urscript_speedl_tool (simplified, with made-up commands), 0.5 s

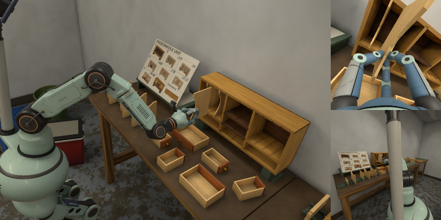R 195 745 1076, 77 -5 63, 63 -1 -78, 1, tips 0 -12 146, 5 4 146, -6 4 145. Base. Camera 943, 3 57 82, 100 -6 0

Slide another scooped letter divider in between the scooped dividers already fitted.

speedl(in_tool([0.000, 0.001, 0.012, -0.01, -0.01, 0.00]), a=5)
rq_move(237)
set_thumb([0.000, 0.000, 0.000])
set_index([0.000, 0.000, 0.000])
set_middle([0.000, 0.000, 0.000])
set_base([0.000, 0.000, 0.000])
